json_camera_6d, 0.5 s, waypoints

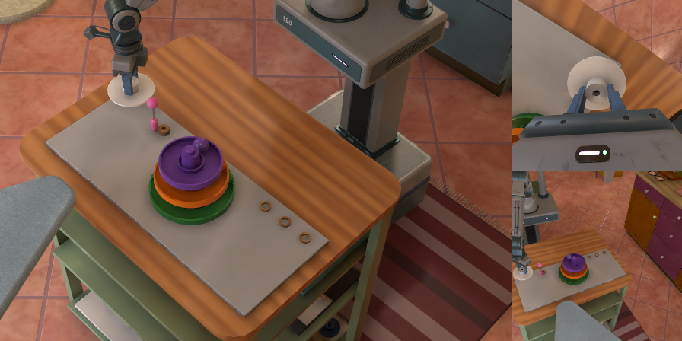R -304 -212 2082, -3 63 77, 16 -76 63, 39. Camera 1577, 3 -63 -77
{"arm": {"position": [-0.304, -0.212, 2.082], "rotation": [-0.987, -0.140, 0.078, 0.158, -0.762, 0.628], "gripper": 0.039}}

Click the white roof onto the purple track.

{"arm": {"position": [-0.279, -0.232, 1.986], "rotation": [-1.000, -0.022, -0.015, 0.008, -0.774, 0.633], "gripper": 0.029}}
